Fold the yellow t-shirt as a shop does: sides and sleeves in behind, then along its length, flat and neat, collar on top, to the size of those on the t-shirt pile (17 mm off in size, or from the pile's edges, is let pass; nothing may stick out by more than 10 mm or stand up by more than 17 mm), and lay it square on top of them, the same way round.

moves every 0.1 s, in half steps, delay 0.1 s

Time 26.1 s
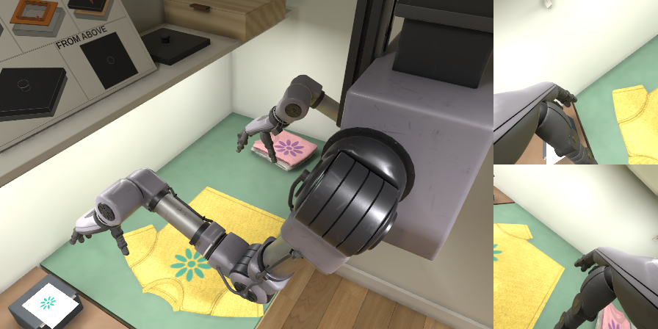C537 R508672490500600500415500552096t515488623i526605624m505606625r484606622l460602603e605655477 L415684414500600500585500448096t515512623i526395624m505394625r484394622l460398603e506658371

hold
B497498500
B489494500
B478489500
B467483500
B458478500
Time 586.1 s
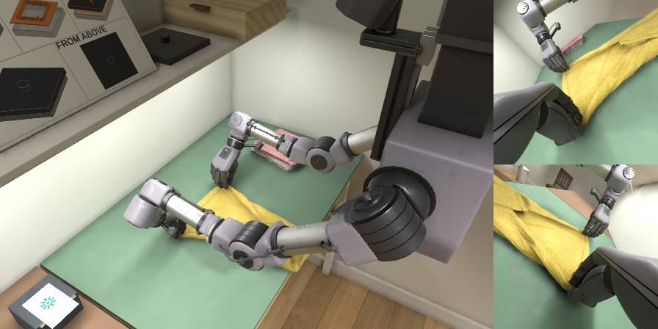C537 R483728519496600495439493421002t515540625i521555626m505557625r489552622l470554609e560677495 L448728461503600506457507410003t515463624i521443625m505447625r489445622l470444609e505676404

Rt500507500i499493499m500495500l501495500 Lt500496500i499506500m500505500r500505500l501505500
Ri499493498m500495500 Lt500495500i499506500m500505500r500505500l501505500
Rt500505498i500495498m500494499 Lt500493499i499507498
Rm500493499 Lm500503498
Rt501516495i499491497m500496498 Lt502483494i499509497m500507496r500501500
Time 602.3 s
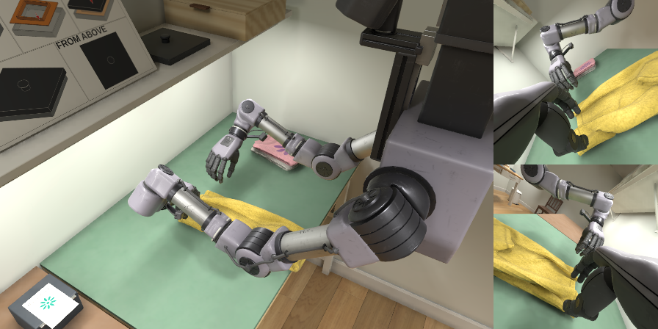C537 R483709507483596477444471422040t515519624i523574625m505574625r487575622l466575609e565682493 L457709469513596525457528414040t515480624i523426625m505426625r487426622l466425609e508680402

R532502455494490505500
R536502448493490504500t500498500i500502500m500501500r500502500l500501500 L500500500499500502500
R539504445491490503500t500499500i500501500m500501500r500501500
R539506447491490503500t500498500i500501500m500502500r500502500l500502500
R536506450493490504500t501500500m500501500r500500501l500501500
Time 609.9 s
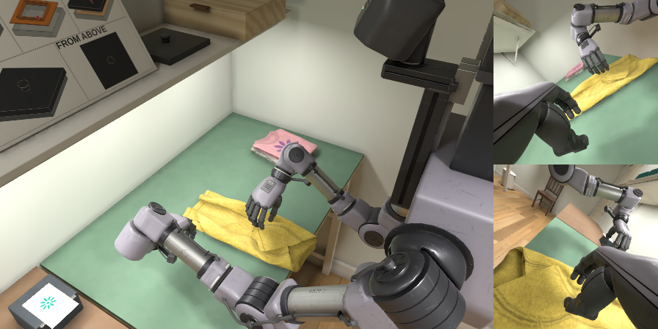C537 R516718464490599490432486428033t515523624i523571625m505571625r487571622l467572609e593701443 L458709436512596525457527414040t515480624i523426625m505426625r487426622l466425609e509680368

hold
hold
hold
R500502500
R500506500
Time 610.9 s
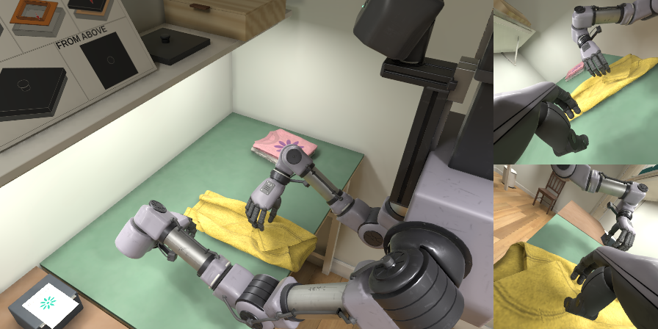C537 R515721465492599491431488428033t515523624i523571625m505571625r487571622l467572609e593701442 L458709436512596525457527414040t515480624i523426625m505426625r487426622l466425609e509680369

R500520500503500497500
R498518499503500497500
R499518502
R499512502502500499500
R500508500t500502500i500499500r500497500l501497500
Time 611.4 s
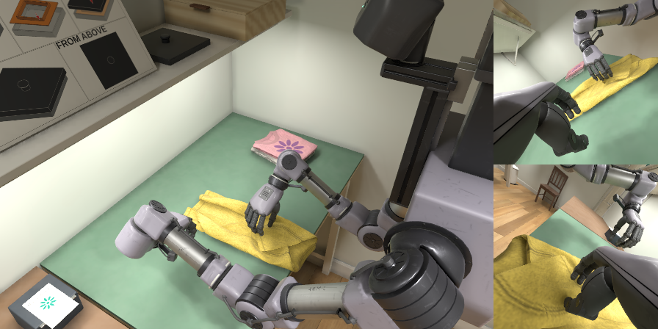C537 R515727465495600494431492428033t515523624i523571625m505571625r487571622l467572609e592701439 L458709436512596525457527414040t515480624i523426625m505426625r487426622l466425609e509680369

R500504500t500506500i500497500m500499500r500495500l501495500
Rt501511498i500494499m500497499
Rt501518496i499491498m500495499r500497500l501497500
Rt502518495i499490498m500494499r500497500l501497500
R500500500499500502500m500495499r500497500l501497500
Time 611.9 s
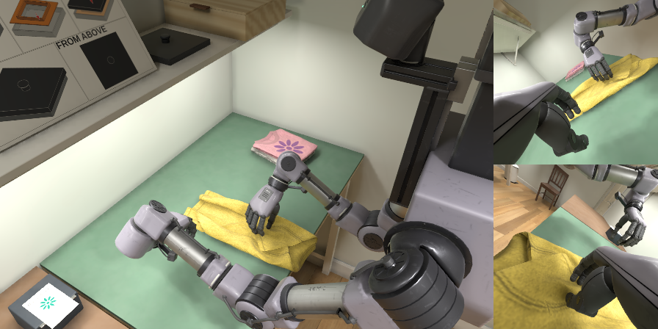C537 R515727465495600495431493428018t516533622i522565624m505568624r488566622l468567609e592701439 L458709436512596525457527414040t515480624i523426625m505426625r487426622l466425609e509680369

Rt500506498i500495499m500495499r500496500l501496500
R500500500498500501500t500501500m500496500r500496500l501496500
R500500500r500496500l501496500
R500500500498500501500i500497500
R500500500t500504499i500496499m500497500r500497500l500498500
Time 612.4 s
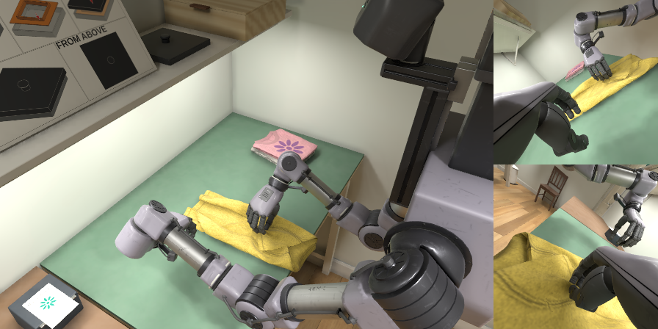C537 R515727465494600493431491428001t517543620i522558623m505561624r488561622l469561609e593702440 L458709436512596525457527414040t515480624i523426625m505426625r487426622l466425609e509680369

R502500501499500504500t500506499i500495499l500498500
R500500500497500503500t501509497i499493498m500496499r500498500
R500500500495500503500t502515494i499489497m500495498r500498500l500498500
R499500502496500505500t502516493i499488496m500494498r500497500l501498500
R501500502496500505500i499487496
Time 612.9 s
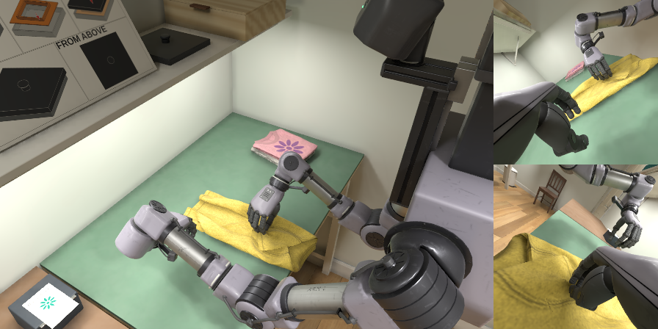C537 R515727465492599491431488428000t516544620i521558624m505558623r488557622l470558609e594702441 L458709436512596525457527414040t515480624i523426625m505426625r487426622l466425609e509680369

R502500501497500503500t502516492i499486495m500495499r500498500l501497500
Rt502517492m500494499r500498500
Ri499485494m500494498r500498500
Rt502518492l500498500
Rm500494497r500498500
Ri499484494
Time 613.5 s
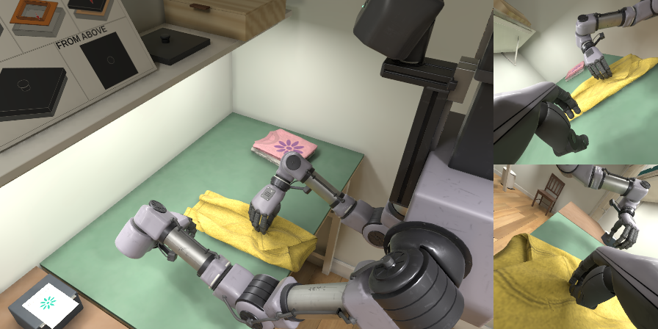C537 R515727465489599489432484428000t516546621i521558625m505556624r489553622l470554610e596702443 L458709436512596525457527414040t515480624i523426625m505426625r487426622l466425609e509680369

Rt502518491m500493497l500499500
hold
Rt503519491r500499500l500499500
hold
Ri499483494
hold
Rm500492497l500499500
R500498500t503520490i499483493r500499500
R499496498
R499494496i499483493l500499500
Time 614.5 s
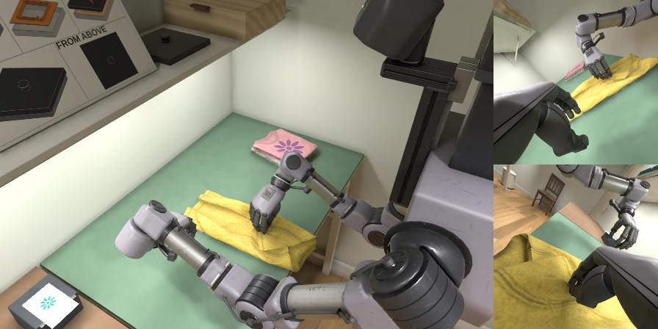C537 R515727465489599489432485428000t516545621i521557626m505555625r489551622l471552610e596702442 L458709436512596525457527414040t515480624i523426625m505426625r487426622l466425609e509680369

R498494493
R498494493
R498494493
R498496491499498502500
R499498489498498501500
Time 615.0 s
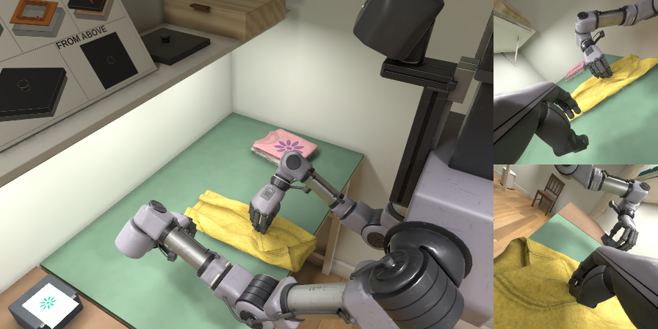C537 R515725463489599489432484428000t516545621i521557626m505555625r489550622l471551610e595702441 L458709436512596525457527414040t515480624i523426625m505426625r487426622l466425609e509680369

R499498489498496501500
R498498491498496501500
R498500491498496501500
R500500494498498501500
hold
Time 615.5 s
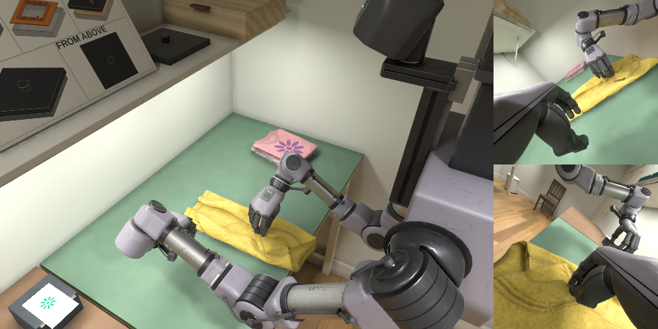C537 R515725461488598486435482427000t516545621i521557626m505555625r489550622l471551610e595702440 L458709436512596525457527414040t515480624i523426625m505426625r487426622l466425609e509680369

hold
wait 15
R499502498499498502500
R499504498499494502500
R500504500498492501500
R499504502498492501500
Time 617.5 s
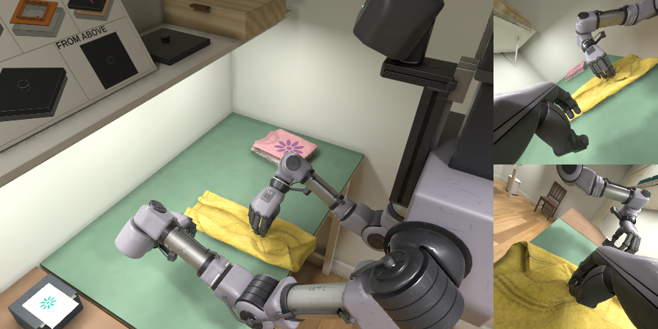C537 R515726460487598485437480425000t516545621i521557626m505555625r489550622l471551610e595702441 L458709436512596525457527414040t515480624i523426625m505426625r487426622l466425609e509680369

R499504502499494502500
R498504499500496500500
R497502497503498497500t502513494i499488495m500495497r500502500l499503500
R495500494506498495500t500501500i500494498m500499499r500505500l499504500
R496498493506500495500t500489502i500503499m500505500r499507500l498508500
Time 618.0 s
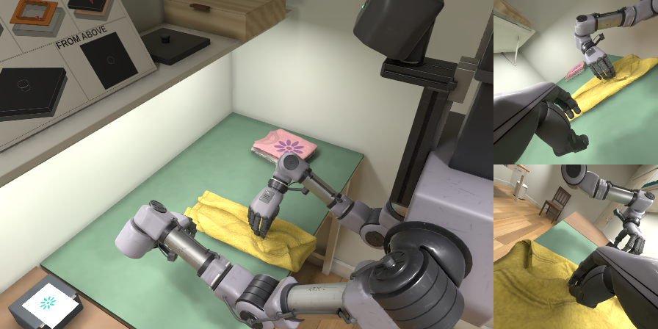C537 R514726460488598485440481422000t516545622i521557626m505555625r489550622l471552609e594702441 L458709436512596525457527414040t515480624i523426625m505426625r487426622l466425609e509680369

R496500493506500495500t499490503i500500499m500502500r499506500l499504500
R495500494506500495500t500486503i500504500m500506501r499507500l498507500
R495500494505500497500t500494501i500503500m500502500r500504500l499504500
R497500495505500497500t500494500i500505500m500505500r499506500l499506500
R497500495503500497500t500500499i500501500m500501500r500502500l500502500
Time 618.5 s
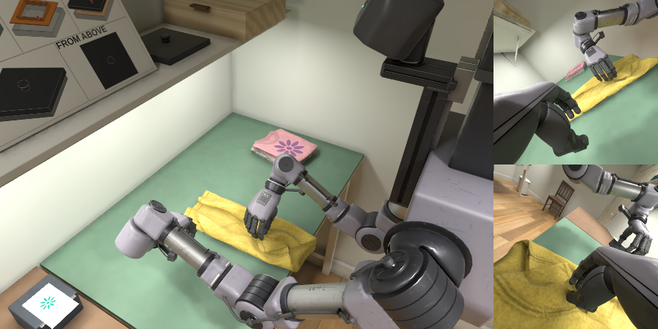C537 R513726459492599490440487421013t515532625i522560625m505560625r488560622l469561609e590701437 L458709436512596525457527414040t515480624i523426625m505426625r487426622l466425609e509680369

R495500494503500497500t500497500i500504500m500504500r500504500l499504500
R495500496i500502500m500502500r500502500
R495500494502500499500t500495500i501505500m500505500r500505500l499505500
R497500495t500498500i500502500m500502500r500502500l500502500
R497500495502500499500t500496500i500505500m500504500r500504500l499504500
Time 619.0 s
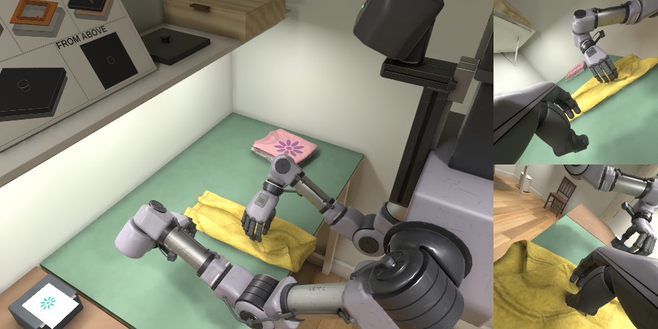C537 R512726458494600492439490421021t515529624i522565625m505565625r488565622l468566610e587700434 L458709436512596525457527414040t515480624i523426625m505426625r487426622l466425609e509680369

R497500495t500498500i500502500m500502500r500502500l500501500
R497500495t500495500i500505500m500505500r500505500l499505500
R497500497t500493500i501507500m500507500r499507500l499507500
Rt500491500i501509500m500509500r499509500l498509500
R498498499
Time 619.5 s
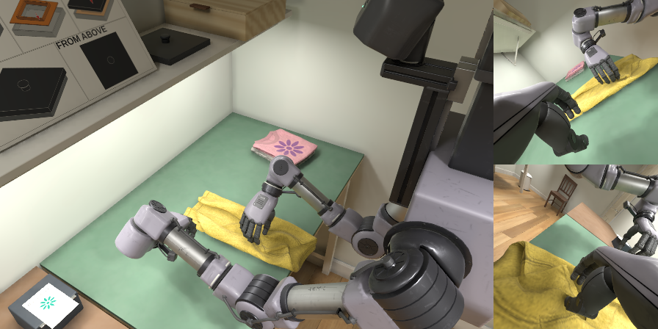C537 R512726456495600493439492421033t515523624i523571625m505571625r487571622l467572610e586700432 L458709436512596525457527414040t515480624i523426625m505426625r487426622l466425609e509680369

R500494500
R500490500
R500488500
R500486500498500501500
R501484502
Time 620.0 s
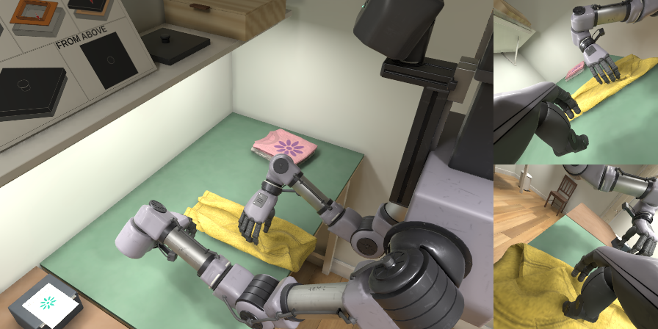C537 R511724456495600494439492421046t515517624i523578625m505577625r486578622l465578610e585699432 L458709436512596525457527414040t515480624i523426625m505426625r487426622l466425609e509680369

R502482509498500501500i500499500r500499500l500499500
R499480516498498501500
R496480526t500501500m500499500
R495480538498498501500
R496480549498496501500i500499500r500499500l500499500
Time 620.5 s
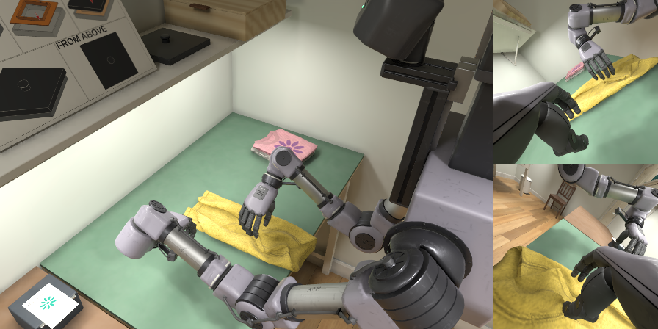C537 R511719460493599491440489421046t515516624i523577625m505577625r487577622l466577610e585699437 L458709436512596525457527414040t515480624i523426625m505426625r487426622l466425609e509680369

R495478559498496501500t500503500
R494480563498496501500t501508500i500496500m500498500r500498500l500499500
R495480567499496502500t500500501i500501500m500500501r500499500l500499500
R495482567499496502500t500503500i500498500m500498500r500499500l500499500
R496486557t500497500i500500501
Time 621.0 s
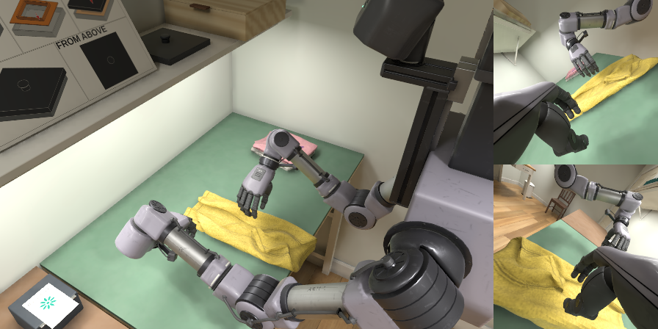C537 R510714475493599489443487419038t515522624i523574625m505576625r487576622l466576610e584695456 L458709436512596525457527414040t515480624i523426625m505426625r487426622l466425609e509680369

R495488546499498502500l500499500
R497492530
R498496520500498500500
Ri500500499
R499500502
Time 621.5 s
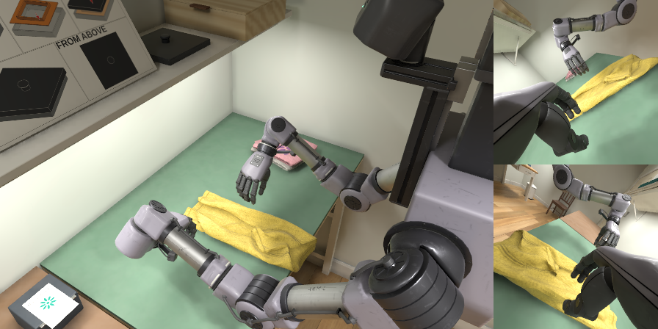C537 R509711487492599488445486417041t515519624i523575626m505574625r487575622l466575609e583689467 L458709436512596525457527414040t515480624i523426625m505426625r487426622l466425609e509680369

hold
hold
R499500498t500501500i500499500m500499500r500499500l500499500
R498502493502500499500t500504500r500496500l501497500
R495506488506498495500t500501500r500498500l500499500
R492508483508498494500t500504500i500497500m500496500r500496500l501497500
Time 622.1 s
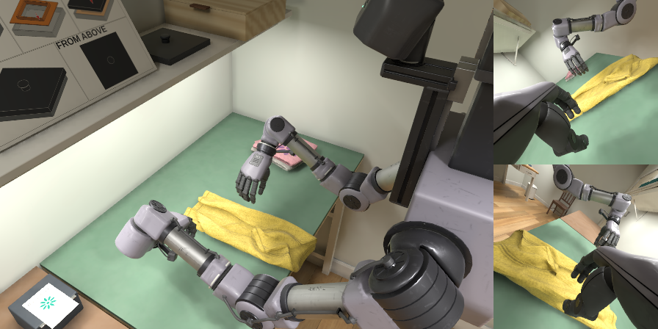C537 R508711486493599489445487417039t515520624i523574625m505574625r487574622l466574609e582690466 L458709436512596525457527414040t515480624i523426625m505426625r487426622l466425609e509680369

R490510478510498495500t500504500i500496500m500495500r500496500l501496500
R489514474511498493500m500495500r500495500
R490518472511498491500t500504500i500496500m500495500r500495500l501495500
R490518472513498491500t500504500i500496500m500495500r500495500l501495500
R490520476512498493500t500504500i500496500m500495500r500495500l501495500
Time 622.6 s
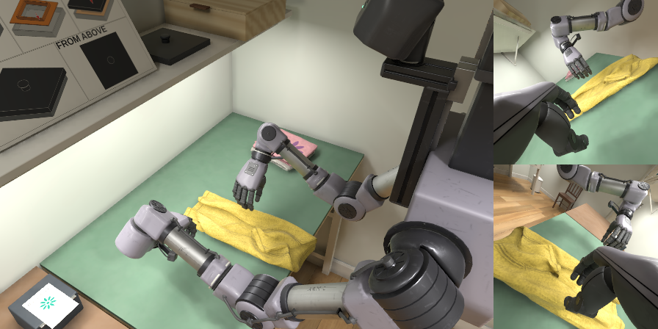C537 R506715480499600498446498416029t515525624i522569625m505568625r487568622l467569610e576690456 L458709436512596524457527414040t515480624i523426625m505426625r487426622l466425609e509680369

R491522481510498495500t500504500i500496500m500495500r500495500l501495500
R494522486507498496500t500504500i500496500m500496500l501496500
R497522491t500504500i500496500m500497500r500497500
R499524496t500504500i500496500m500498500
R501524498t500503499i500499500l500499500
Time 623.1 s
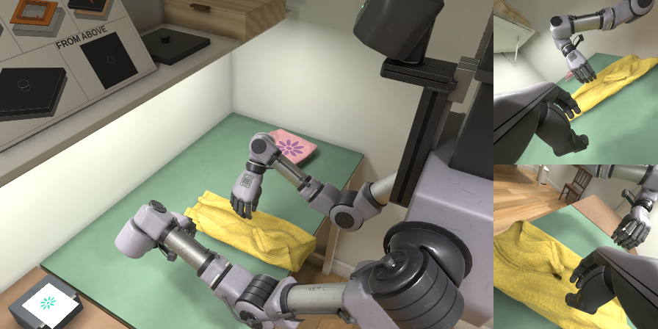C537 R504721476504600506448507415016t515531624i522563625m505561625r488561622l469562610e572691448 L458709436512596524457527414040t515480624i523426625m505426625r487426622l466425609e509680369

R500522500t500509497i500496499m500497499
R500520500t500501500i500498500m500499500
R500518500t500503500i500498500
R500514500t501507498i500497499m500499499
R500510500t500498500i500501500m500500501r500499500l500499500
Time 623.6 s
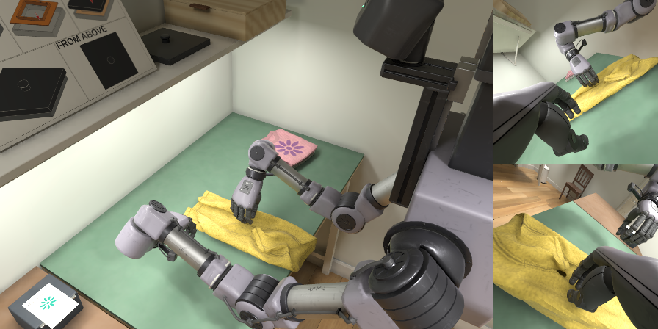C537 R504727476504600506448507415008t515536624i522559625m505559625r488560622l469561610e574692447 L458709436512596525457527414040t515480624i523426625m505426625r487426622l466425609e509680369

R500506500t499496501i500501500m500501500
Rt499494502i500503501
Rt500500501i500501500r500498500l500498500
R501500502t500501500r500499500l500499500
R503500505498500501500t500498500i500501500m500502500r500502500l500502500
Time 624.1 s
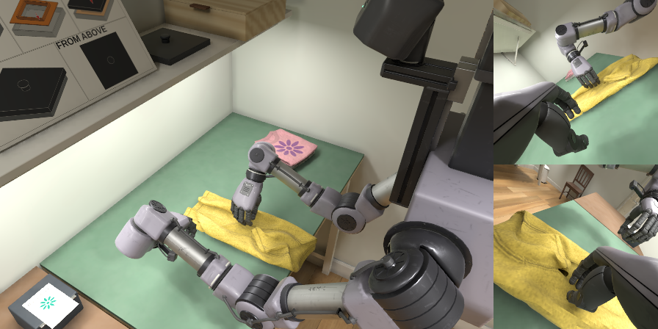C537 R504728476504600506448507415010t515535624i522560625m505560625r488559622l469560610e574692447 L458709436512596525457527414040t515480624i523426625m505426625r487426622l466425609e509680369

R502500507t500493500i500505500m500505500r499507500l499506500
R504500507498500501500t500496500i500502500m500502500r500504500l499504500
R503500505t500495500i500504500m500504500r500505500l499505500
R505500506r500502500
R505500506t500494500i500505500m500506500r500505500l499505500
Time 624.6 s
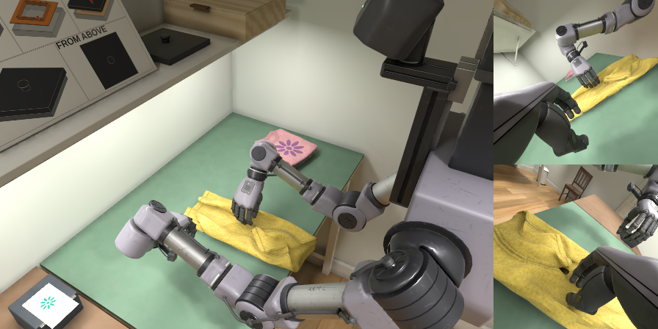C537 R505728477502600504448505415017t515531624i522563625m505563625r488564622l468564610e575692449 L458709436512596525457527414040t515480624i523426625m505426625r487426622l466425609e509680369

R504500507498500501500t500497500i500502500m500502500r500502500l500502500
R504500507t500495500i500504500m500504500r500505500l499504500
R504500507t500498500r500502500l500502500
R503500505t500494500i500505500m500505500r500505500l499505500
R503500505t500498500i500502500m500502500r500502500l500502500
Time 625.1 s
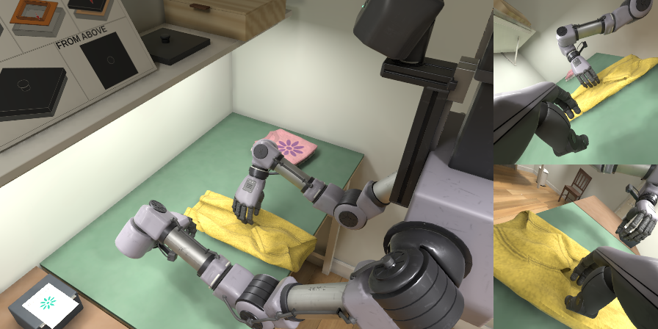C537 R506728479502600503448503415029t515525624i522569625m505569625r487569622l467570610e576692451 L458709436512596525457527414040t515480624i523426625m505426625r487426622l466425609e509680369

R505500506t500495500i500504500m500504500r500505500l499505500
R505500506499500502500t500498500m500502500r500502500l500502500
R505500506t500494500i500505500m500505500r500505500l499505500
R504500507498500499500t500498500i500502500m500502500r500502500l500501500
R502500507t500495500i500504500m500505500r500504500l499504500
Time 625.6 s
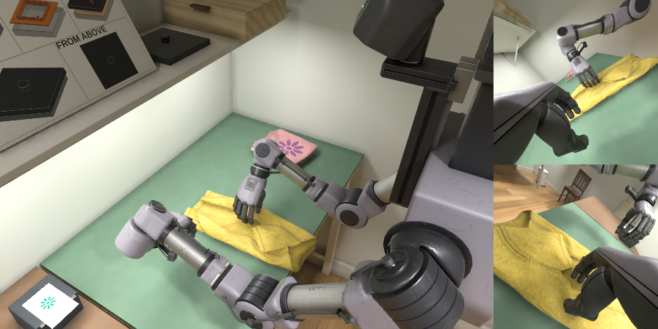C537 R507728480501600503448503415038t515520624i523574625m505574625r487574622l466575610e577692452 L458709436512596525457527414040t515480624i523426625m505426625r487426622l466425609e509680369

R503500505t500493500i501506500m500507500r499506500l499506500
Rt500490500i501510500m500510500r499509500l498509500
R500496500499500502500
R500492500
R499488502498500501500r500502500l500501500
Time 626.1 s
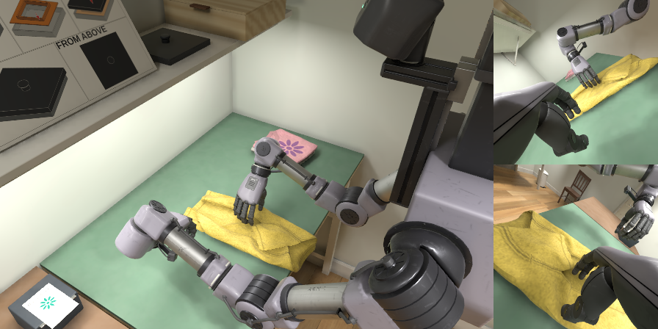C537 R508728481501600502448502415059t515510624i524584625m505584625r486584622l464585610e578692454 L458709436512596525457527414040t515480624i523426625m505426625r487426622l466425609e509680369

R497484503496500501500
R496478505495500503500i500499500m500499500r500500499l500499500
R494476507495500503500r500499500l500499500
R491476510495500503500t500503500i500497500
R486476519495500503500i500499500r500497500l500498500
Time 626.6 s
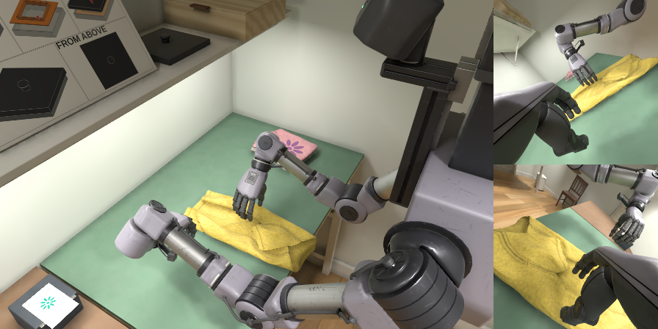C537 R507722482499600498448498415061t515509624i524585625m505585625r486585622l464584610e577690458 L458709436512596525457527414040t515480624i523426625m505426625r487426622l466425609e509680369

R484474526495500503500t501508500i500496500m500498500r501494500l501495500
R480474534494500505500t500502500i500498500m500499500r500499500l500500499
R477474535494500505500t500504500i499495500m500496500r500497500l500498500
R479478535495500503500t500504500i500495500m500495500r500496500l501496500
R481482530497500503500i500495500
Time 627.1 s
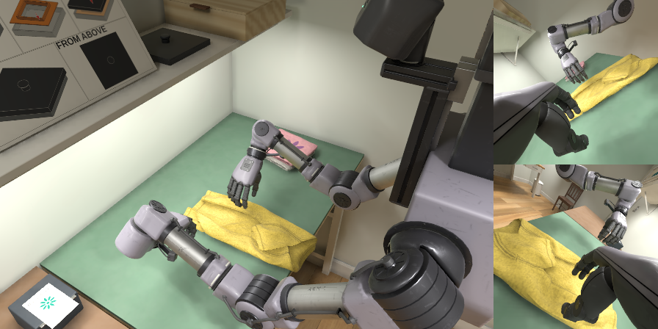C537 R502716489496600493448492415053t515514624i524581625m505583625r486581622l465582609e574685465 L458709436512596525457527414040t515480624i523426625m505426625r487426622l466425609e509680369

R485488521t500504500i500496500m500495500r500495500l501496500
R492494512498500501500m500495500l501497500
R496496505i500499500m500499500
Rt500509499i500495500m500498500
Rt500499500i500501500m500501500
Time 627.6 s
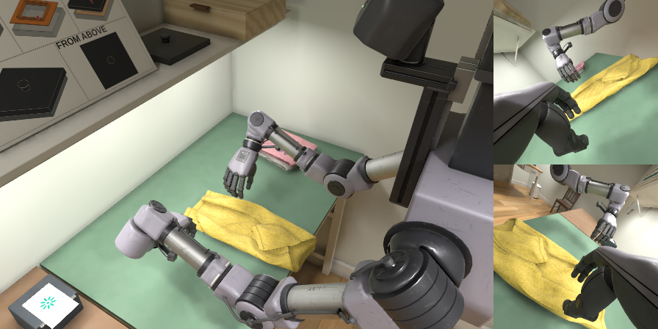C537 R499713494495599491448489415042t515519624i523575625m505576625r487575622l466575610e571680470 L458709436512596525457527414040t515480624i523426625m505426625r487426622l466425609e509680369

Rt500505500i500498500m500497500
Rt500496501i500501501m500499501
R504500495t500501500i500499500m500499500
R506502487500502500500t500498500m500499500r500499500l500499500
R512502472t500499500
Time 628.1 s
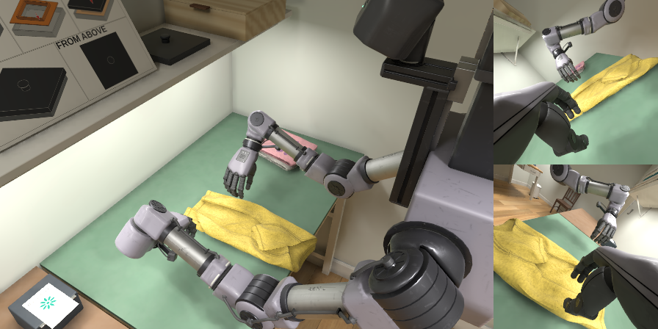C537 R499713493494599491448489415037t515521624i523573625m505575625r487575622l466575610e572681469 L458709436512596525457527414040t515480624i523426625m505426625r487426622l466425609e509680369

R520500462500502500500t500500501i500499500m500498500r500498500
R526502449500502500500t500503500m500499500l500499500
R530504442500504500500t500508499i500497500m500499500r500498500l500498500
R532508434500504500500t500501500i500499500m500498500r500498500
R532508434500504500500t500503500i500499500m500499500r500498500l501497500
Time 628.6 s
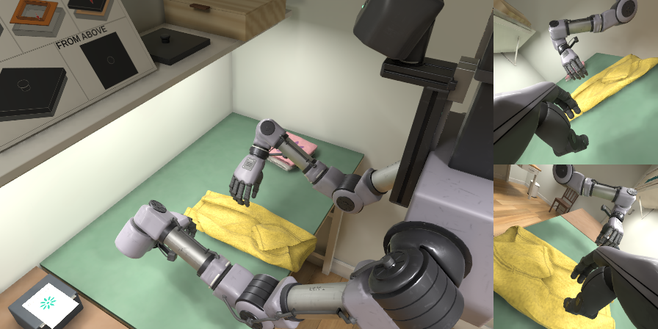C537 R504713483494599491446489416034t515524624i523572625m505573625r487573622l466574610e578689461 L458709436512596525457527414040t515480624i523426625m505426625r487426622l466425609e509680369

R531510436499504498500t500498500m500499500l500499500
R530510442t500501500r500498500l500498500
R524512449500502500500t500505499i500497500m500498500
R520512454500502500500t500500501i500498500
R518514460t500502500i500499500m500499500l500499500
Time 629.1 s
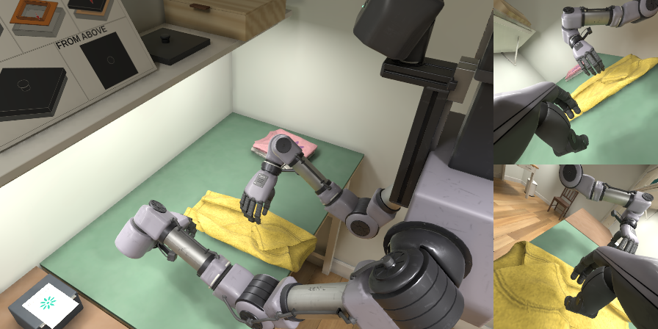C537 R513716465494599492443490418028t515527624i523570625m505571625r487570622l467571610e586699443 L458709436512596524457527414040t515480624i523426625m505426625r487426622l466425609e509680369

R514514467501502498500t500497500m500499500
R509516476t500498500
R506516481
R502518486501500498500
R501522490502500499500
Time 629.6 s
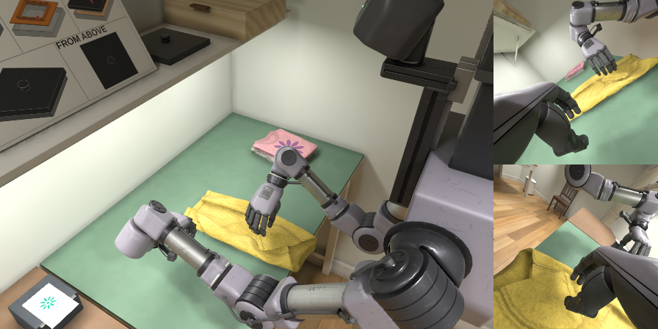C537 R516720458495600492442491419030t515525624i522569625m505569625r487570622l467570610e587700434 L458709436512596525457527414040t515480624i523426625m505426625r487426622l466425609e509680369

R500524492505500497500
R500524494505500497500
R499520496503500497500
R499516498
R500510500502500499500
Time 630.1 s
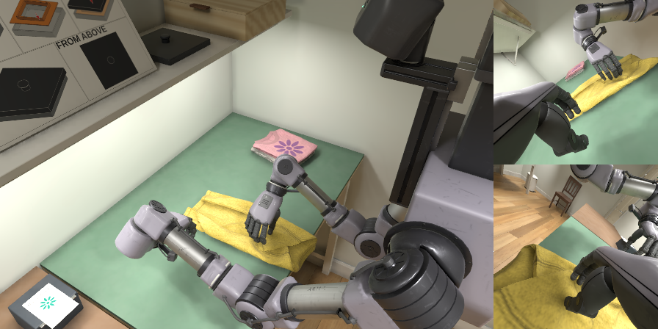C537 R516726456497600495442494419030t515525624i522569625m505569625r487570622l467570610e587700431 L458709436512596525457527414040t515480624i523426625m505426625r487426622l466425609e509680369

R500508500
hold
Rt500502500i500499500m500499500r500498500l500498500
Rt500501500i500501500m500499500r500497500l501497500
Rt501509498i500497499m500498499r500495500l501495500
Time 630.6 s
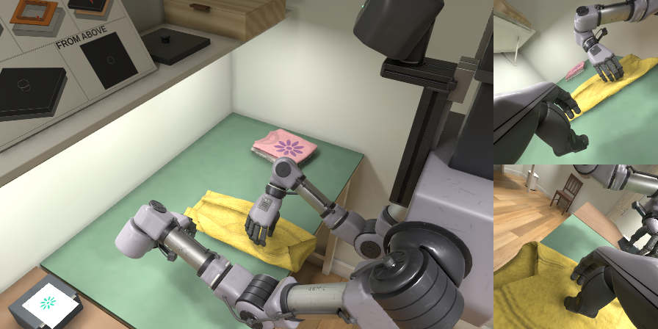C537 R516727456498600496442496419030t515525624i522569625m505569625r487569622l467570610e587700430 L458709436512596525457527414040t515480624i523426625m505426625r487426622l466425609e509680369

Rt502519495i499491498m500495499
R500500500499500502500t503527491i499486497m500493498
R500500500498500501500t502523491i499488497m500493498r500498500l500498500
Rt501515494i499491498m500494499r500497500l501497500
Ri499493498m500495499r500496500l501496500
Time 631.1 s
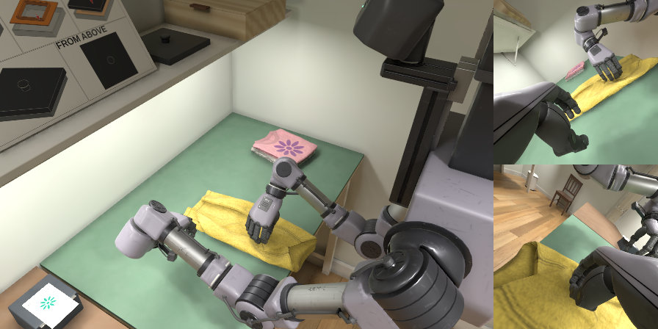C537 R516728456497600495442495419000t517549617i522558623m505561623r488564622l468564610e587700430 L458709436512596525457527414040t515480624i523426625m505426625r487426622l466425609e509680369

R500500500498500501500i499492498m500496500r500496500l501496500
R500500500497500503500t501508497i499490497m500496499r500496500l501496500
Rt502509497i499490497m500496500r500496500
R500500500498500501500t502510496l501497500
R500500500498500501500t502511495i499489496m500496499r500497500
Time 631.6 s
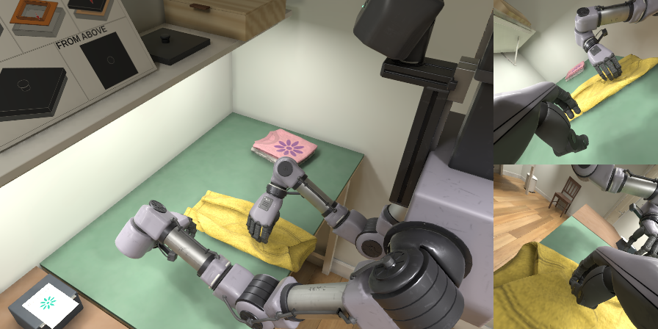C537 R516727456496600494442492419000t516551618i521558624m505556623r488558622l470559610e589701431 L458709436512596525457527414040t515480624i523426625m505426625r487426622l466425609e509680369

Ri499488496m500496499r500497500l501497500
Rt502511495i499487496
Rm500496499r500498500
Rt502512494i499487495r500498500l500498500
Ri499486494m500495498r500498500
Rt502513493
